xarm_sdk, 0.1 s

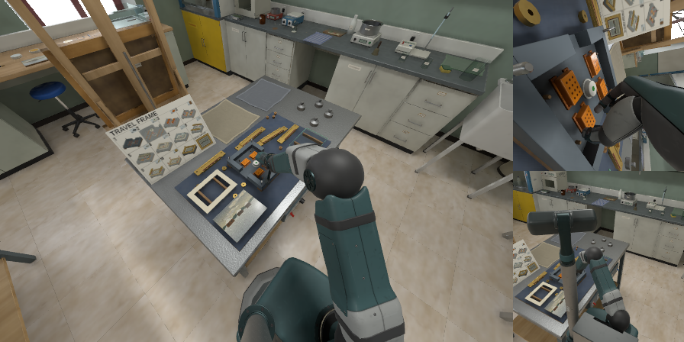R 448 541 61, 52 1 -85, 1 100 1, 19, tips 16 23 124, 16 71 125, 7 44 66. Base. Head 41 55. Camera -5 221 771, 43 38 -82, 66 -76 0
arm.set_servo_cartesian([448.2, 540.9, 61.5, 179.0, 31.4, 179.2])
arm.set_gripper_position(171)
arm.move_thumb(15.9, 23.2, 124.4)
arm.move_index(15.6, 71.1, 125.4)
arm.move_middle(6.5, 43.8, 65.8)
base.move(0.0, 0.0, 0.0)
head.move(40.9, 54.9)

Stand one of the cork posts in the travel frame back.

arm.set_servo_cartesian([461.4, 543.0, 88.7, 175.5, 26.7, 171.4])
arm.set_gripper_position(168)
arm.move_thumb(14.9, 23.1, 124.4)
arm.move_index(15.7, 71.2, 125.4)
arm.move_middle(6.5, 43.7, 71.2)
base.move(-0.2, 0.0, 0.0)
